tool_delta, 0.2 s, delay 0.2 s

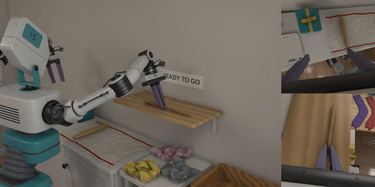R 105 482 1407, 32 91 -28, -73 5 -69, 10. L -552 470 1887, 24 96 -12, 65 -26 -71, 128. Base. Camera 839, 0 29 96, 100 1 0

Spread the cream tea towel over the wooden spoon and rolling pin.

R498501467501500498490 L500500500 B500500500
